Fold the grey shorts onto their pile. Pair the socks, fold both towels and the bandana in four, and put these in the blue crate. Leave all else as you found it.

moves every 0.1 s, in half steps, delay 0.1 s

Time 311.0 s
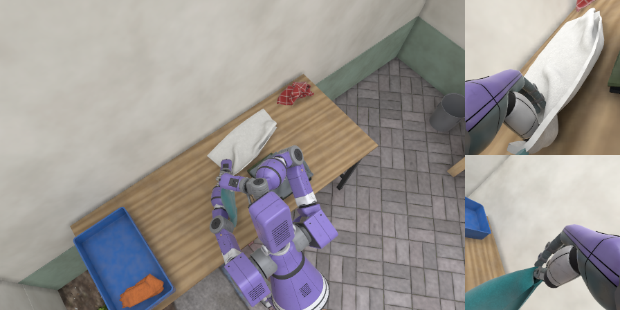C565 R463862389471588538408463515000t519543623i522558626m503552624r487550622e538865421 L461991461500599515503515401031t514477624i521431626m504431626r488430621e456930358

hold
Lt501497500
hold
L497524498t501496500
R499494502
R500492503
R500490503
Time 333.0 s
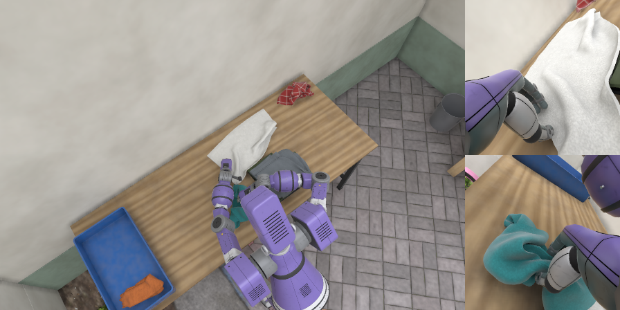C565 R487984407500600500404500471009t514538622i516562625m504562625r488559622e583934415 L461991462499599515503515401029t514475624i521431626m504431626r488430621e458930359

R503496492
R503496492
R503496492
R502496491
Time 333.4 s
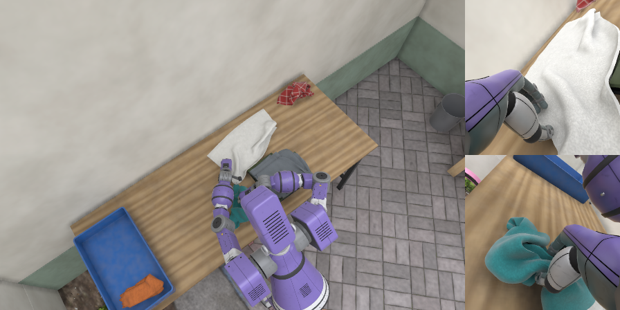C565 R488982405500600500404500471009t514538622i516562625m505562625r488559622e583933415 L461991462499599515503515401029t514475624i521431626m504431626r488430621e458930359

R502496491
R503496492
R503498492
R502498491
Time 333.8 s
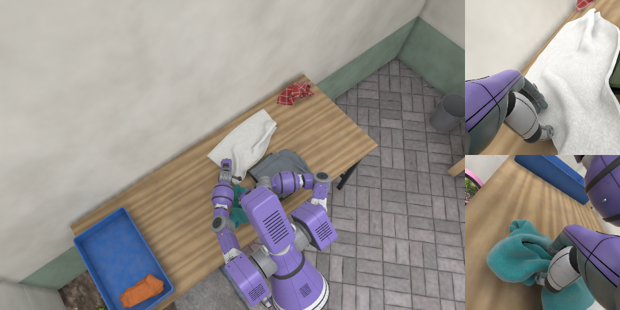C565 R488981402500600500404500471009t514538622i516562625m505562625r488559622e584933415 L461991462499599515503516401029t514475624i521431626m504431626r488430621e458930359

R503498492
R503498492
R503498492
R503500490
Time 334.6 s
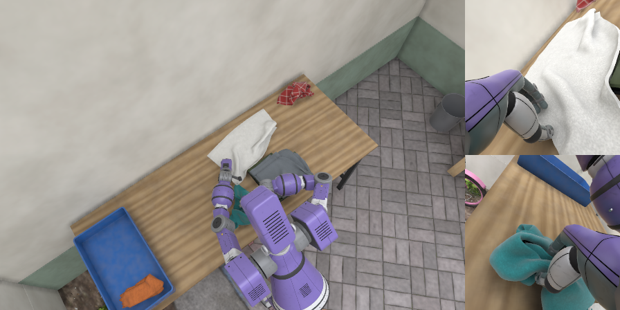C565 R490980398500600500404500471009t514538622i516562625m505562625r488559622e586933414 L461991462499599515503516401029t514475624i521431626m504431626r488430621e458930359

R503500490
R503500490
R503500492
R504500495
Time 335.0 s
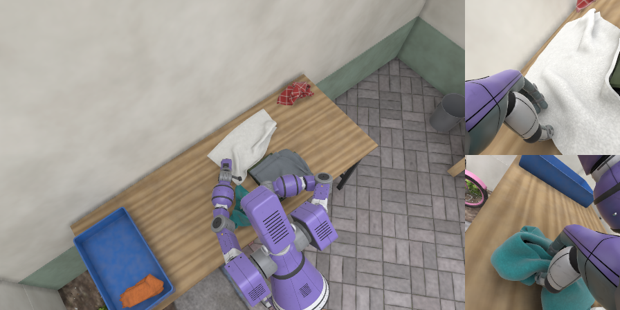C565 R491980395500600500404500471009t514538622i516562625m505562625r488559622e586934414 L461991462499599515503515401029t514475624i521431626m504431626r488430621e458930359

R501500496 Lt502517501
hold
hold
hold
hold
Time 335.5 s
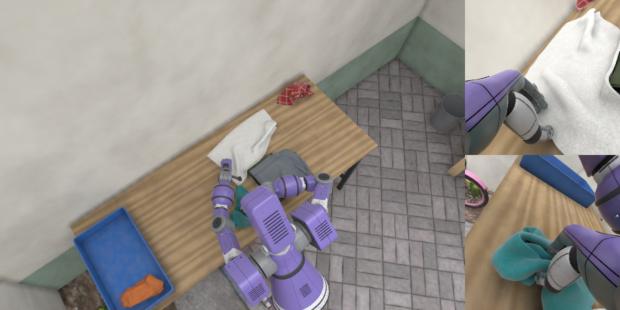C565 R491980395500600500404500471009t514538622i516562625m505562625r488559622e587934414 L461991462499599515503516401030t514476623i521431626m504431626r488430621e458930359

R500500500
R502500497 Lt503516502
R505498496
R505498496
R504496495
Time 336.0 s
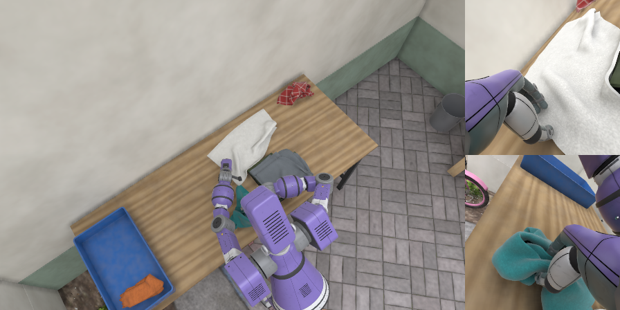C565 R492979394500600500404500471009t514538622i516562625m505562625r488559622e587934414 L461991462499599515503516401030t514475623i521431626m504431626r488430621e458930359

R505496494
R506496495
R506496495
R505496494
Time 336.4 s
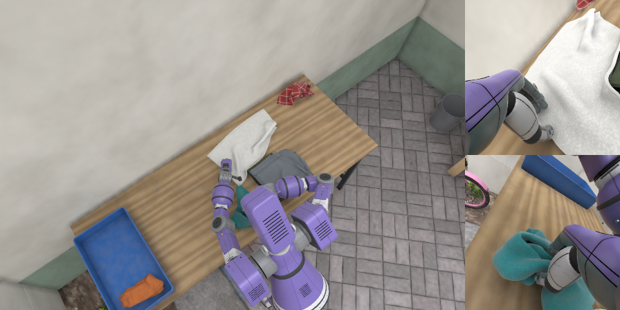C565 R493978392500600500404500471009t514538622i516562625m505562625r488559622e588933413 L461991462499599515503516401030t514475623i521431626m504431626r488430621e458930359

R505496494 Lt503515503
R505496494
R505496494
R505496494
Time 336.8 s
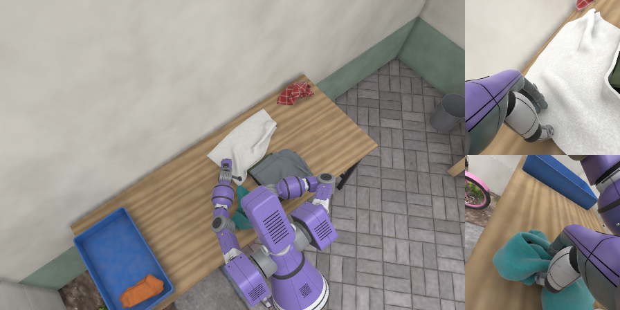C565 R495977390500600500404500471009t514538622i516562625m505562625r488559622e589933413 L461991462499599515503516401029t514475625i521431626m504431626r488430621e458930359

R504496495
R505496494 L496530492t503516501
R505496494
R506498495
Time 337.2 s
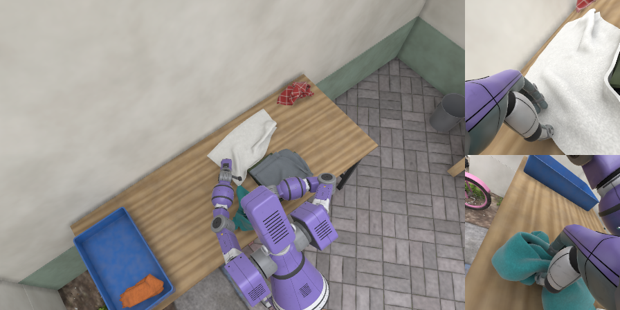C565 R496976388500600500404500471009t514538622i516562625m505562625r488559622e590932413 L461991462499599515503515401029t514475625i521431626m504431626r488430621e457930359

R506498495
R505496494 Lt502516501
R505496494
R505496494
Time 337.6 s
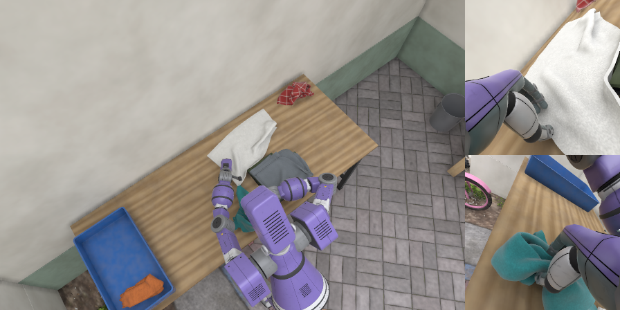C565 R497975387500600500404500471009t514538622i516562625m505562625r488559622e591932413 L461991462499599515503515401029t514475624i521431626m504431626r488430621e457930359

R505496494
R505496494
R505496494 Lt502516502
R505496494
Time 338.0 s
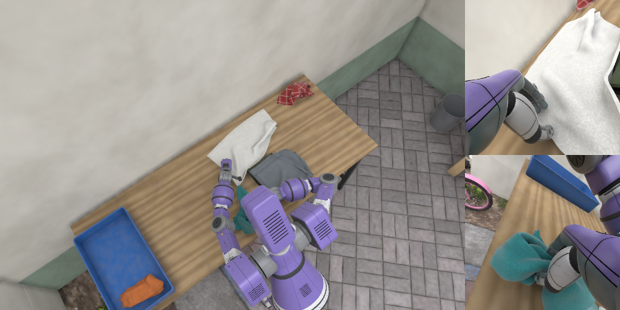C565 R498974385500600500404500471009t514538622i516562625m505562625r488559622e592932413 L461991462499599515503515401029t514475624i521431626m504431626r488430621e458930359

R505496494
R506496492
R506496492
R506496492
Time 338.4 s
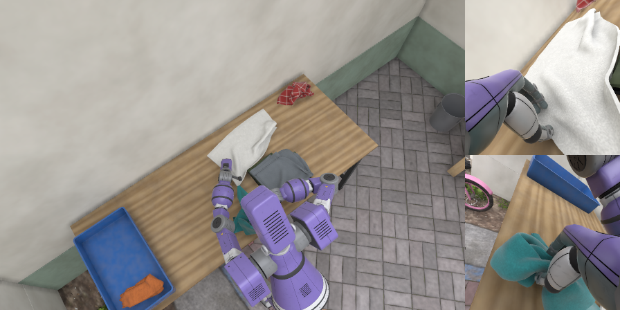C565 R500973383500600501404500471009t514538622i516562625m505562625r488559622e593931412 L461991462499599515503515401030t514475624i521431626m504431626r488430621e457930359

R506496492
R506496492 L496528492
R506496492
R504494491
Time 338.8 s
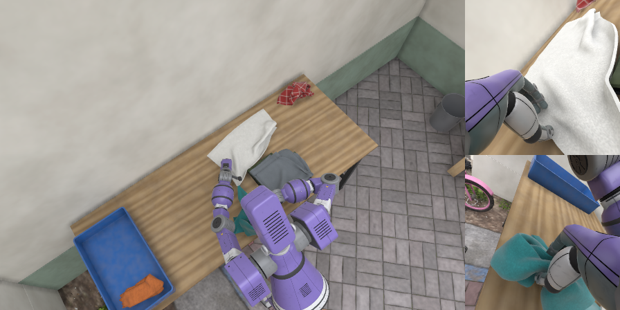C565 R501972382500600501404500471009t514538622i516562625m505562625r488559622e594931412 L461991462499599515503515401030t514476624i521431626m504431626r488430621e457930359

R504496491
R505498494
R504498495r501493497
Lt502514502
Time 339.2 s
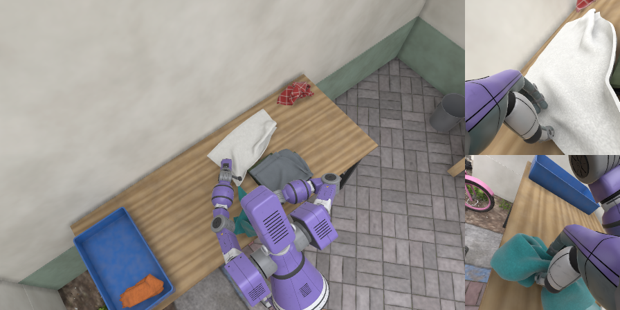C565 R502972381500600501404500471009t514538622i516562625m505562625r488559622e595931412 L461991462500599515503515401031t515477624i521431626m504431626r488430621e457930359

hold
Lt502512501
hold
L496528492
Lt501511501
Lt501510501
Lt501509501
hold
R500500497498498499500 Lt501508502
R502500497
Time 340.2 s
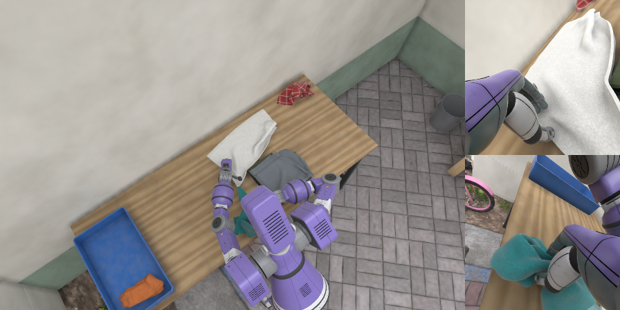C565 R502972380500600501404500471009t514538622i516562625m505562625r488558622e595931412 L461991462500599515503515401032t515478624i521431626m504431626r488430621e457930359

R502500497496498499500 Lt501507502
R504500495496496499500r500495498 Lt501507501
R504500495497494498500
R505500494497492498500
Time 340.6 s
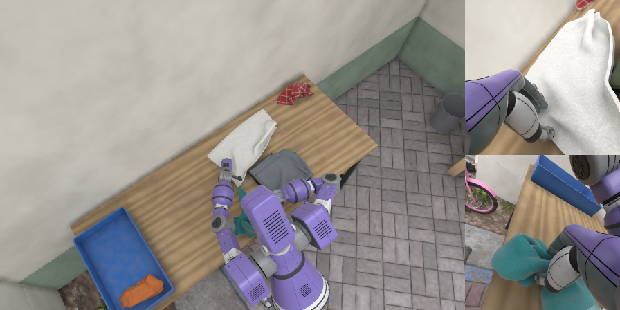C565 R503971380501600499405500468009t515538622i516562625m504562624r487558622e595930412 L461991462500599515503515401032t515478625i521431626m504431626r488430621e457930359

R506500492494492498500 Lt501506501
R506500492494492498500
R504500491495492496500
R506500489495492496500m500489496 Lt501505501
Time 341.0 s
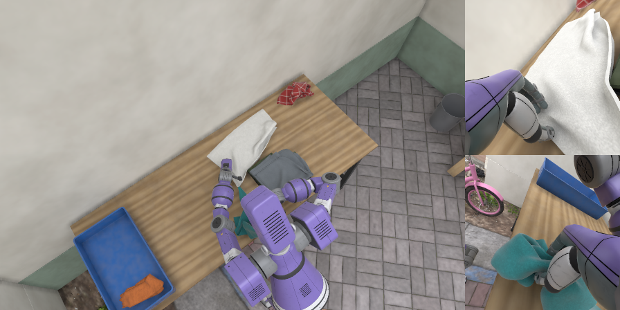C565 R504972379502600497407501463009t515538623i516562625m504561624r487558621e595929412 L461991462500599515503515401032t515478625i521431626m504431626r488430621e457930359

R506500489494492498500r501495498
R506502489494492498500 Lt501504500
R506502489494492498500
R507500488494492498500 L495526494
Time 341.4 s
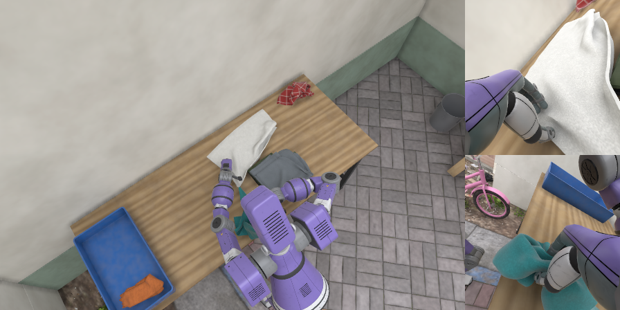C565 R504972378503600495409501458008t515538623i515562625m503561625r487557621e595929413 L462991462500599515503515401033t515479625i521431626m504431626r488430621e457930359

R508500489495492496500 Lt500501501
R507500488495492496500
R507500488494492498500 Lt499501501i500501500m500501500r500501500
R507500488494492498500 Lt499493499i500505499m500503499r500507500
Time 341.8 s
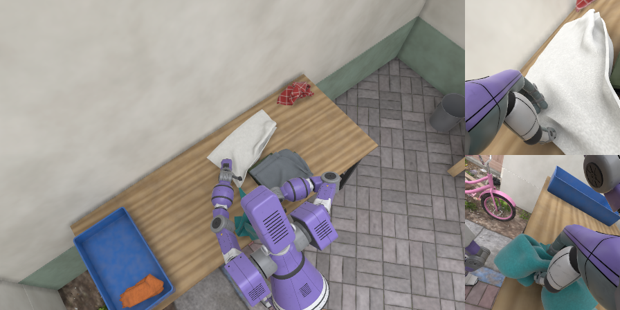C565 R505972376505600493411501453008t516538623i515562625m503561624r487557621e594929413 L462991462500599514503514401035t516481625i521431626m504431626r488430621e457930358

R507500488495492496500 Lt500487498i500508499m500504499
R508500486495490496500i504475490 Lt500486498m500504499r500506500
R508500486492490497500m501489496 L492524497t499488498r500503500
R508500486492492497500 L494522498t499491499r500502500
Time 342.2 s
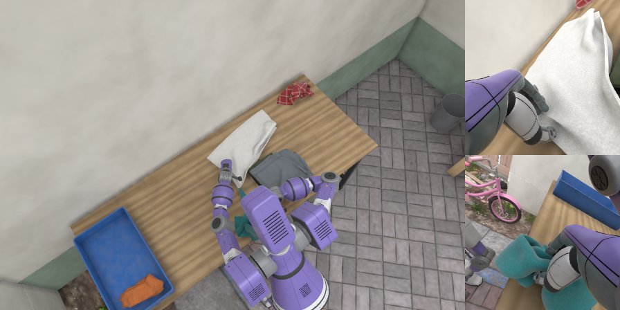C565 R506972375506599491414501448008t517537623i524561626m504561624r488556621e594929413 L461991461500599514503514401028t517479624i521438625m504435625r488437621e457930358

R508500486492492497500t504537481i492480491m501488495 Lt498493499i500499500r500502500
R508498486494492498500 Lt498494499i500498500
R508498486495494496500 Lt498495500
R507500488495494496500t507538480i494478490m501488495 Lm500499501r500501500
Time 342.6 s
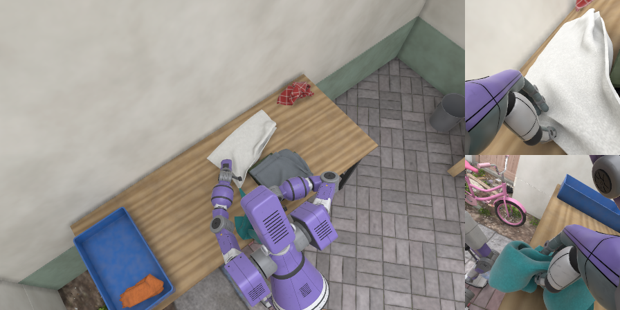C565 R507972374508599489417500445008t513536624i525558625m504560625r488557621e594929414 L461991461500599514503514401028t517480624i521437625m504435624r488439621e456930358

Lt498495500i500499501
Lt497495500i500499501
Rt507539480 Li500499500
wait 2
Rm501487495
Rt507539479 L494518495
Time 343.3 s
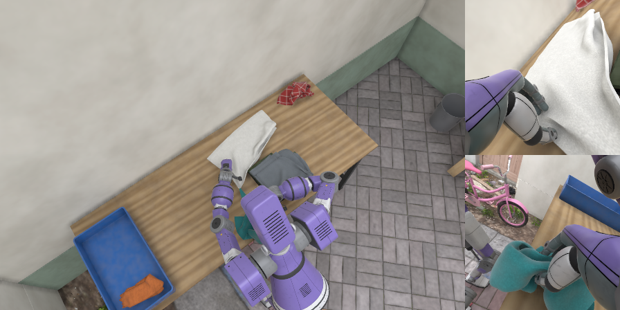C565 R508972374509599489418501443008t513536624i525558625m504560625r488557621e593929414 L462991461500599514503514401032t518482625i521436625m504434625r488440621e457930358

L495512494
Ri495477489 L494516495i500495501m500496500r500492500
L493522500t496491500r500490500
L493526500t495489499
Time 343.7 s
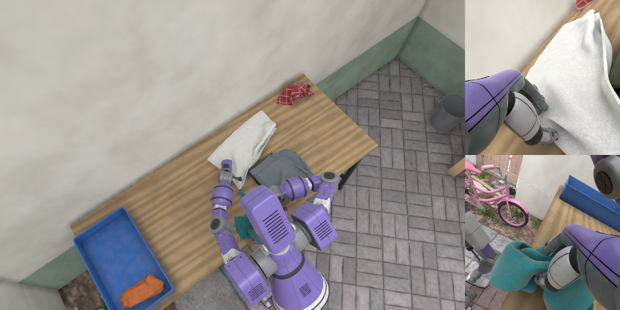C565 R508972374509599488418501443008t513536624i524558626m504560625r488557621e593929414 L462991461500599514503514401034t518483625i521435625m504434625r488438621e455931357

Ri500476489 L493530500t495488499i500498500
Lt494486498
Lt494485498
Lt494483498
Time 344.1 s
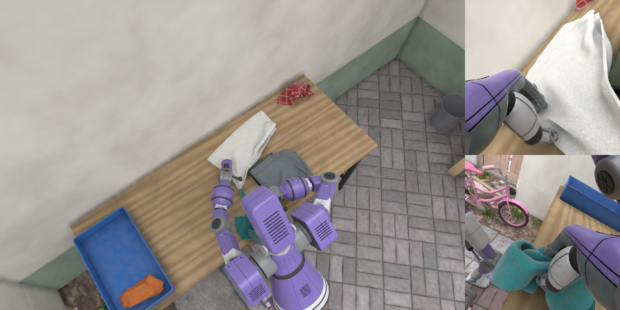C565 R508972373509599488418500443008t511536624i520559625m505559625r487557621e593929414 L462991461500599514503514401038t517484625i521430626m504430625r488430621e456930358

Lt494482497
Lt494481497
R498500499 L490532500t494480496
R498502503 Lt494479496
R498504503497498498500 Lt494477496
R500502500495498496500 Lt493477495
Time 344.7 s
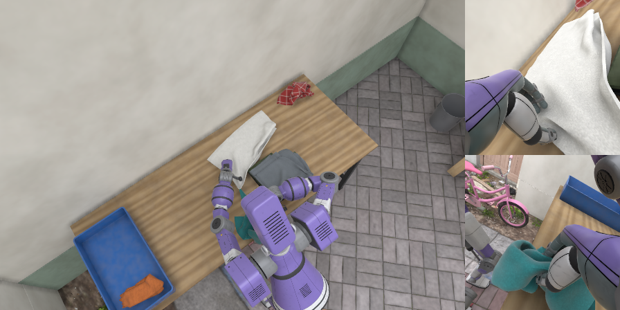C565 R508972373509599488418500443008t511536624i520559625m505559625r487557621e593929414 L462991461501599513503513401037t517482625i521430626m504430625r488430621e457930358

R504502495494496498500 Lt494477495
R505502494494496498500 Lt494478495
R504502491 Lt494478495
R506502489495496496500 Lt494478495
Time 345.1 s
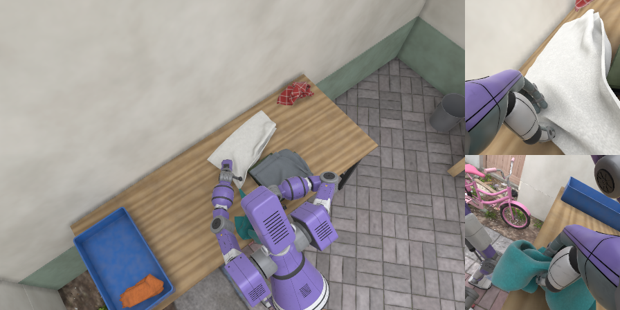C565 R508973374510599486419500442008t511536624i520559625m505559625r487557621e593929414 L462991461501599513503513401033t515479625i521430626m504430625r488430621e457930358

R507502488494496495500 L489530502t494477495
R507502490494496495500 Lt494477494
R508502489492496497500 Lt494476494
R508502486492496497500
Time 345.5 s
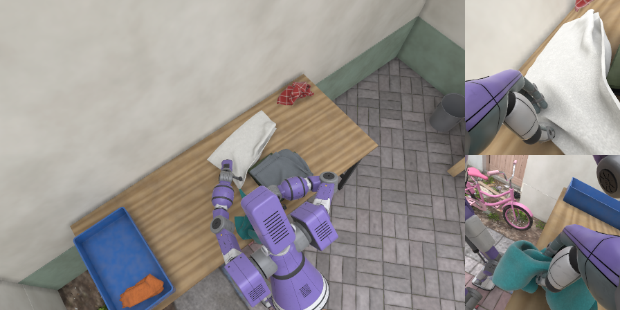C565 R509973373511598485420500440008t511536624i520559625m505559625r487557621e592930414 L462991461501599513503513401033t515479625i521430626m504430625r488430621e457930358

R508502486494496495500 L489528502t495477494
R507500488494496495500
R507500488492496497500
R508502486492496497500
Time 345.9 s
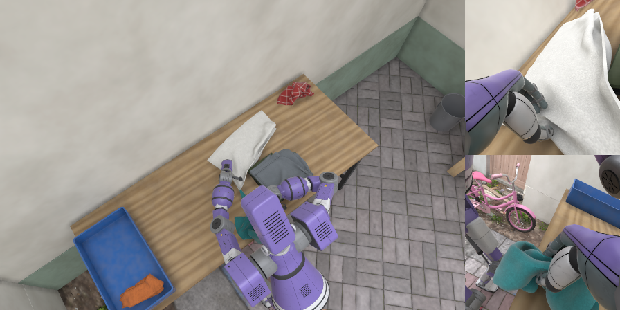C565 R509973371513598483421500439008t511536624i520559625m505559625r487557621e592930414 L462991461500599513504513401030t514476624i521430626m504430625r488430621e457931358

R508502486e500496503
hold
R507500488495498496500 Lt496479495
hold
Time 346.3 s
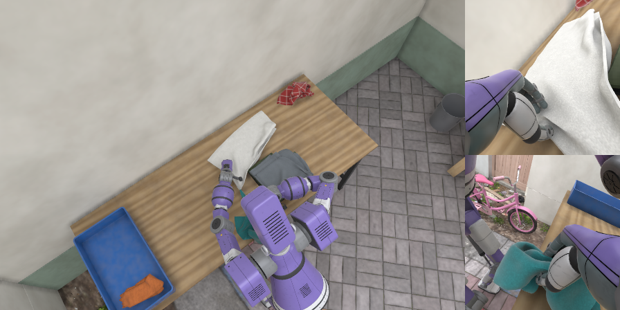C565 R510973371513597481421499438007t511536624i519559625m505559625r487557621e592929414 L462991461500599513504513401030t514476624i521430626m504430625r488430621e457931358

hold
Lt497479495
R504500491
R504500495
R501502498492496497500
R500504500
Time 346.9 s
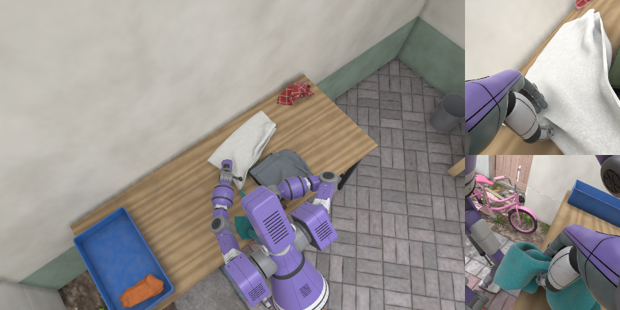C565 R510974371514597481421499438007t511536624i519559625m505559625r487557621e592929414 L462991461500599513504513401030t514476624i521430626m504430625r488430621e457931358

R504504495494496495500
R507502490494496495500 Lt497480495
R508502486492496494500
R509502484489496494500
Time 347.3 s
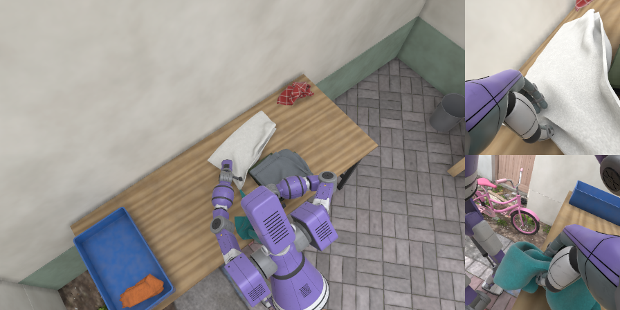C565 R510974371516596479423499437007t511536624i519559625m505559625r487557621e591930414 L462991461500599513504513401030t514476624i521430626m504430625r488430621e457931358

R510502483489496494500
R513504482490496493500
R513502480490496493500 Lt497480495
R512502481491496496500 Lt497481495
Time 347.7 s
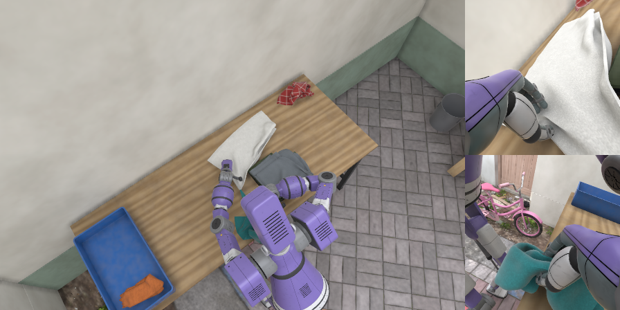C565 R511975370519595475424498436007t511536624i519559625m505559625r487557621e591930414 L462991461500599513504513401030t515476624i521430626m504430625r488430621e456931358

R512502481491496496500
hold
R509500484t510540479
Lt497481496
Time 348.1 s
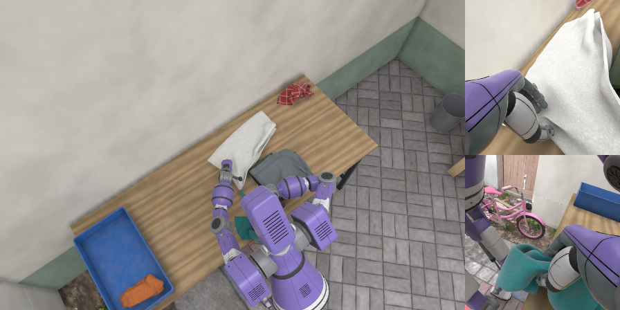C565 R512975369520594473424497435007t510536624i519558625m505558625r487557621e591931414 L462991461500599513504513401031t515476624i521430626m504430625r488430621e456931358

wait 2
R509500484
R509502484494498495500
R510502483
R513502480492496497500
